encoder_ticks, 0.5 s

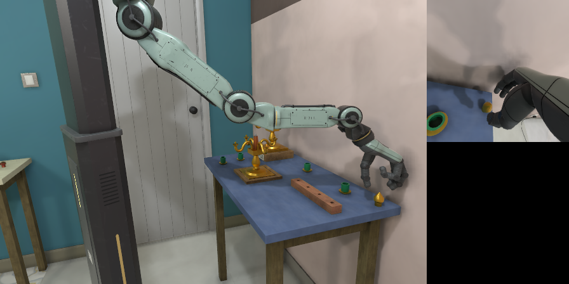R joints 43 42 47 -4 -52 7, 645 -510 83, -1 1 -100, 67 -74 -1, 52, tips 20 20 148, 30 92 150, 8 91 150, -13 48 79. Torso joints 724. Base. Camera -294 -857 470, 58 78 -25, 80 -60 -5
2533,2523,2580,1999,1454,2128,52,20,20,148,30,92,150,8,91,150,-13,48,79,724,0,0,2048

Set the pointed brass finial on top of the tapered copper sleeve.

2531,2522,2568,1995,1470,2131,52,20,20,149,30,92,150,8,92,150,-13,48,79,724,0,0,2048
